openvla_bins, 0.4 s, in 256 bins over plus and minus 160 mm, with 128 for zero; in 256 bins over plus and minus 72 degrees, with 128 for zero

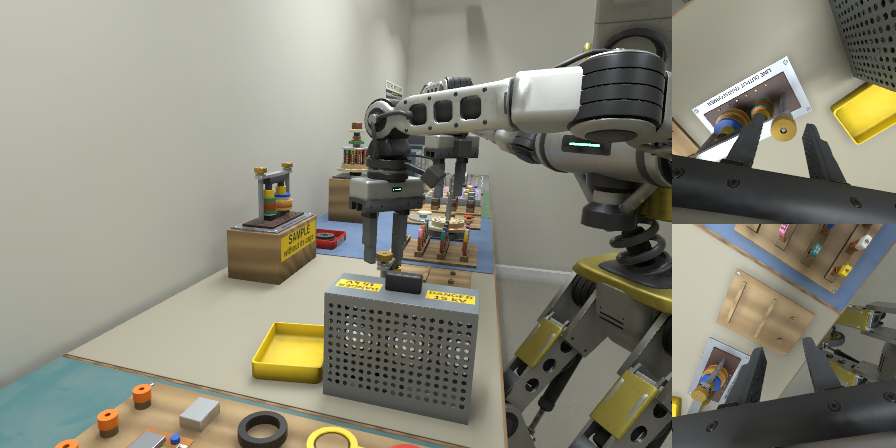R 246 -72 971, -2 97 22, 91 -7 41, 41. L 77 47 712, -2 98 22, -86 9 -51, 44. Base. Camera 335, 2 -98 -22

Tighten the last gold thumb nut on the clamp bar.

128 128 128 128 128 128 96 128 128 129 130 39 108 101 128 128 128
